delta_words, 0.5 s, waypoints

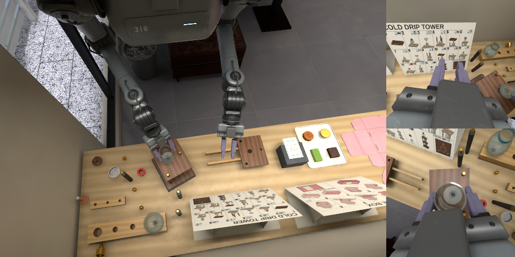R -113 899 307, 31 86 -39, -78 0 -62, 62. L 136 807 269, -7 59 -80, -99 5 12, 26. Base. Camera 1164, 0 90 43, 100 0 0

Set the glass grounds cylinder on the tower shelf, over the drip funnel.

R down 13 near 2 tipaway 1 close 14 L right 0 B500500500
